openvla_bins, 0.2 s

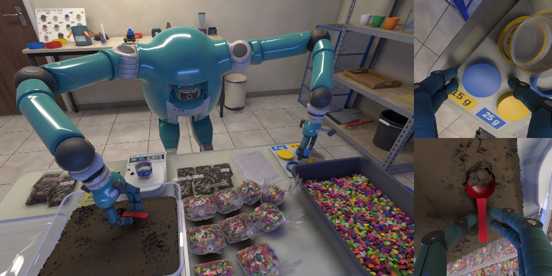R -207 208 599, 30 74 60, 19 -67 72, 20, tips 0 -19 145, 12 18 146, -12 18 147. L 402 53 896, 1 83 56, -64 43 -64, 78, tips 0 48 146, 12 -47 147, -12 -47 147. Base. Camera 576, -1 -83 -56

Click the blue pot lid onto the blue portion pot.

128 128 128 128 128 128 41 128 128 128 128 128 128 128 128 128 128 128 128 128 128 128 158 128 128 128 128 128 128 128 128 128 128 128 128
